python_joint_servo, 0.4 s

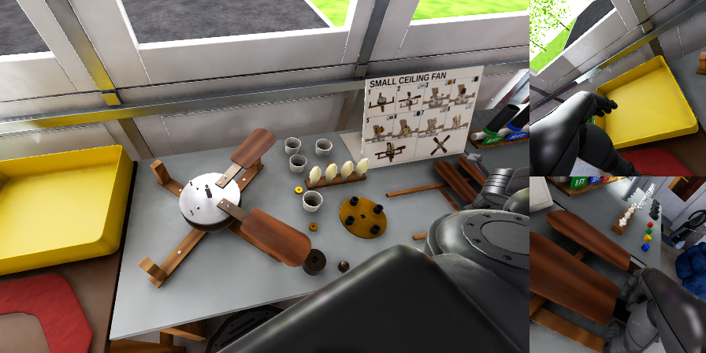R joints 63 99 -129 74 -131 29 -50, 73 -795 6, 8 -2 -100, -28 -96 0, 27, tips 16 18 107, 16 77 108, 6 44 74, -10 40 66, -21 39 59. L joints 121 77 -110 116 76 -67 42, 445 349 326, 0 0 -100, -100 0 0, 96, tips 15 12 123, 21 -106 124, 4 -106 125, -13 -107 122, -28 -104 102. Torso joints 364. Base. Head -28 52. Camera 58 -37 649, 54 -29 -79, -47 -88 0
right.servo_j([1.106, 1.733, -2.245, 1.296, -2.287, 0.510, -0.870])
right.gripper.move(0.027)
right.move_thumb(0.016, 0.018, 0.107)
right.move_index(0.016, 0.077, 0.108)
right.move_middle(0.006, 0.044, 0.074)
right.move_ring(-0.010, 0.040, 0.066)
right.move_little(-0.021, 0.039, 0.059)
left.servo_j([2.109, 1.343, -1.920, 2.029, 1.334, -1.175, 0.739])
left.gripper.move(0.096)
left.move_thumb(0.015, 0.012, 0.123)
left.move_index(0.021, -0.106, 0.124)
left.move_middle(0.004, -0.106, 0.125)
left.move_ring(-0.013, -0.107, 0.122)
left.move_little(-0.028, -0.104, 0.102)
torso.move(0.364)
base.move(0.000, 0.000, 0.000)
head.move(-0.488, 0.909)

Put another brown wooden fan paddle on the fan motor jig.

right.servo_j([1.106, 1.732, -2.244, 1.296, -2.287, 0.511, -0.871])
right.gripper.move(0.020)
right.move_thumb(0.017, 0.023, 0.107)
right.move_index(0.017, 0.072, 0.108)
head.move(-0.486, 0.907)
